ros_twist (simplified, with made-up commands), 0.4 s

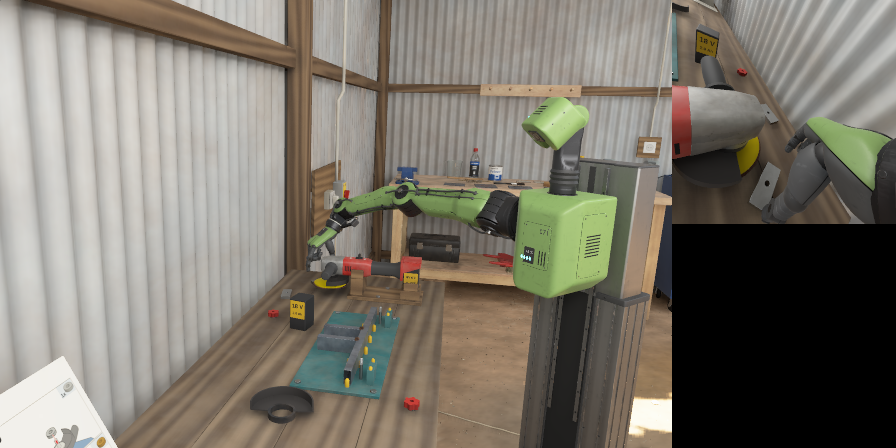R 285 -760 861, 0 4 -100, 100 -8 0, 54, tips 15 -1 125, 15 94 125, 6 43 74, -10 40 66. Base. Camera 1203 810 1405, -52 -83 -21, -85 52 2

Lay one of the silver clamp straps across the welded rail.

twist: {linear: {x: -0.003, y: -0.001, z: -0.067}, angular: {x: -0.08, y: 0.01, z: -0.02}}
gripper: {position: 0.054}
thumb: {thumb_x: 0.000, thumb_y: 0.000, thumb_z: 0.000}
index: {index_x: 0.000, index_y: 0.000, index_z: 0.000}
middle: {middle_x: 0.000, middle_y: 0.000, middle_z: 0.000}
ring: {ring_x: 0.000, ring_y: 0.000, ring_z: 0.000}
cmd_vel: {linear: {x: 0.000, y: 0.000}, angular: {z: 0.000}}
